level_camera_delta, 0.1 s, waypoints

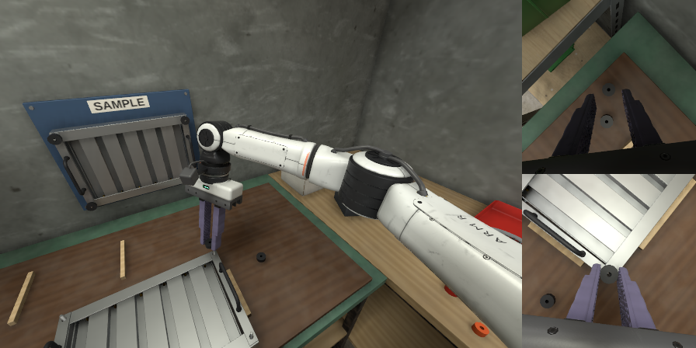R -124 407 353, -12 97 -21, -86 0 50, 25. L -655 395 259, -24 97 3, 11 0 99, 38. Base. Camera 505, 0 52 86, 100 0 0

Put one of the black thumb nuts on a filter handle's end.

R504522506501501500476 L500500500 B500500500
